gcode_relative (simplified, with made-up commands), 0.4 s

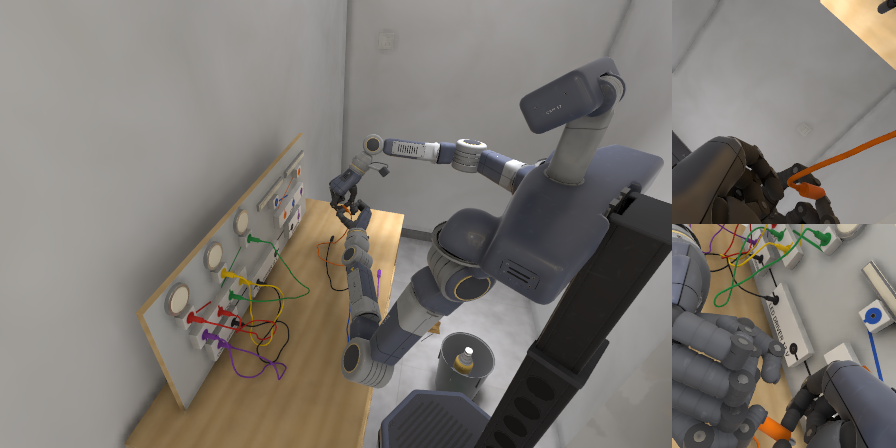R 614 15 188, 5 0 -100, 17 99 0, 1, tips 18 35 106, 19 57 107, 7 45 63, -10 43 56, -22 42 51. L 583 29 221, 98 -10 19, 10 99 1, 11, tips 17 -29 107, 18 -66 108, 6 -43 75, -10 -40 67, -21 -39 60. Base. Camera -124 721 878, 59 -54 -59, -66 -75 2

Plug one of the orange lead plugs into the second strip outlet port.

T1 G91 G1 X1.3 Y1.7 Z2.6 A0.1 B0.1 C2.4 S0.0
T1 M100 (thumb) 0.6 -3.3 1.4
T1 M100 (index) -0.1 2.2 1.3
T2 G91 G1 X0.0 Y-9.9 Z-4.7 A-0.1 B0.1 C-0.8 S10.9
